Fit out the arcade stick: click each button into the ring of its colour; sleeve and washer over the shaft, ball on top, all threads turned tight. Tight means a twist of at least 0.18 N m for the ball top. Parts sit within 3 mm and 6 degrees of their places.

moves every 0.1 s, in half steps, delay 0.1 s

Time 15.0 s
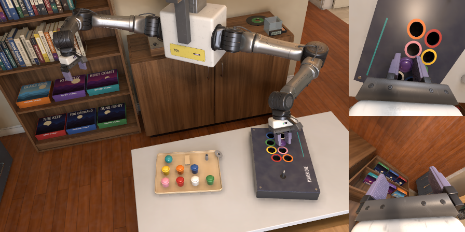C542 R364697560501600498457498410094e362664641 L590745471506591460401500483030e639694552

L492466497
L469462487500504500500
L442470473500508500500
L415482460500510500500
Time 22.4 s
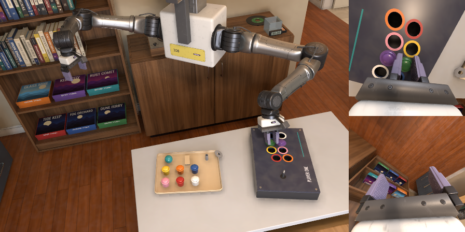C542 R364697560501600498457498410094e362664641 L579744472504590458401500489023e636692547

L501516502
L499526503
L500534504
L500538504
L500538504
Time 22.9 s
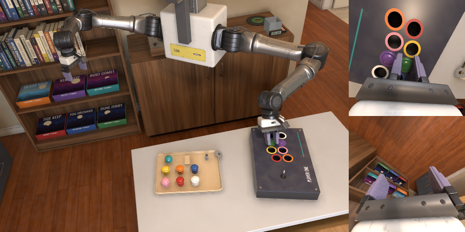C542 R365697559501600498457498410094e362664641 L579745472504590457401499489023e636692547

L500534504
L499516503
L500498500
L500494500
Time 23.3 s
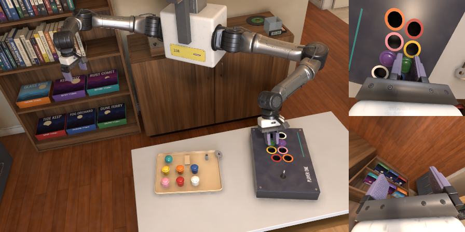C542 R364697560501600498457498410094e362665641 L579745472504590457401500489023e636692547

hold
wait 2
L500500500
hold
hold
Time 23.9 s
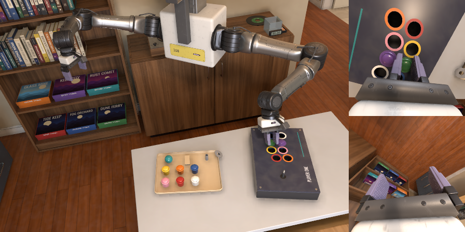C542 R364697560501600498457498410094e362664641 L579745472504590458401499489023e636692547

hold
L500500500500500500510
L500500500500500500507
hold
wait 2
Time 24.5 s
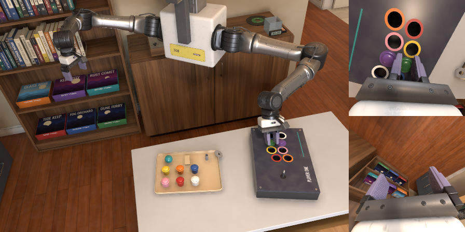C542 R364697560501600498457498410094e362664641 L579745472504590457401499489030e636692547

hold
L500500500
L498486501
L495468498500502500500
L469462491500504500500
